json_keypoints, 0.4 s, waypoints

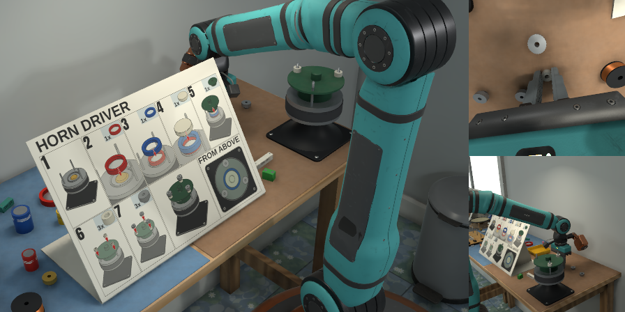R 532 -17 16, 0 0 -100, -16 99 0, 17. Base. Camera -501 712 818, 65 -50 -58, -61 -79 0
{"arm": {"points": [532.1, -17.4, 135.7, 534.6, -35.6, 15.7, 528.6, 0.6, 15.7]}, "base": [0.0, 0.0, 0.000]}

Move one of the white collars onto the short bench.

{"arm": {"points": [532.0, -17.0, 133.9, 535.7, -41.7, 13.9, 527.7, 7.4, 13.9]}, "base": [0.2, 0.2, 0.000]}
